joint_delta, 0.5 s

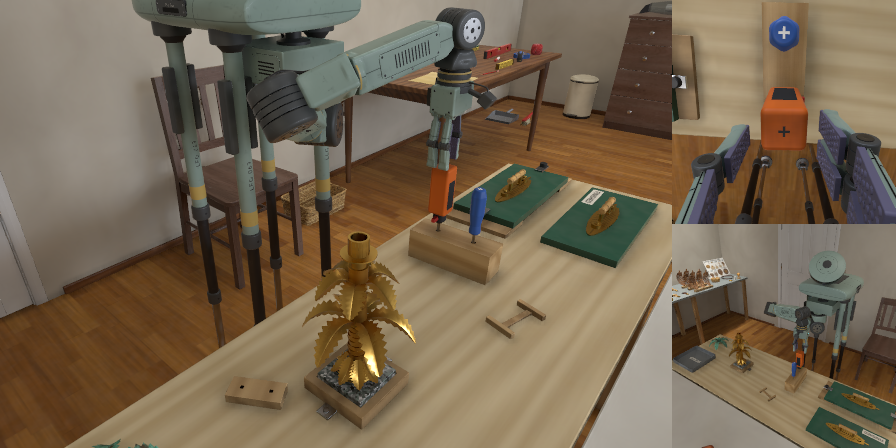R joints 61 108 -59 123 -57 103 68, 556 39 1010, 0 1 -100, 6 -100 -1, 56. Torso joints 606. Base. Camera 1016 -814 1367, -59 65 -48, 75 67 -1

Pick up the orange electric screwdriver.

R508470448547452459515501
